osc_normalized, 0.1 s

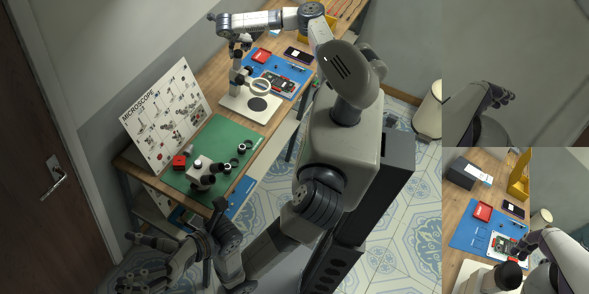R 461 -609 1072, 0 -1 -100, -52 -85 1, 62, tips 14 9 124, 24 85 125, 7 85 125, -10 40 63, -22 39 56. L 415 522 1480, 95 27 17, 32 -88 -35, 96, tips 15 12 123, 21 -106 124, 4 -106 125, -13 -107 122, -28 -104 102. Base. Camera 187 784 2241, 14 -59 -79, -96 -27 4

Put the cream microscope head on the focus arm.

[0.001, 0.115, 0.033, 0.020, 0.003, 0.073, -0.25, 0.000, 0.000, 0.000, 0.000, 0.000, 0.000, 0.000, 0.000, 0.000, 0.000, 0.000, 0.000, 0.000, 0.000, 0.000, 0.000, 0.000, 0.000, 0.000, 0.000, 0.000, -1.00, 0.000, 0.000, 0.000, 0.000, 0.000, 0.000, 0.000, 0.000, 0.000, 0.000, 0.000, 0.000, 0.000, 0.000, 0.000, 0.000, 0.000, 0.000]
